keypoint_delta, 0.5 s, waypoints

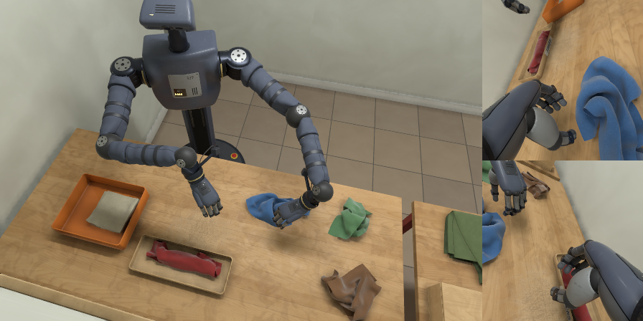R -115 1016 454, 0 100 0, 58 0 -82, 33, tips 15 23 124, 21 70 125, 4 70 125, -12 71 122, -27 73 109. L 163 1137 453, 0 100 0, 96 0 27, 44, tips 15 -17 125, 21 -77 125, 4 -76 125, -12 -77 122, -28 -79 109. Base. Camera 1219, -1 85 53, 100 1 0

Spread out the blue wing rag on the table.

R500500500498500504503500496t500500500i500500500m500500500r500500500l500500500 L497567500506498501498500499t500501500i500500500m500499499r500499500l500500500
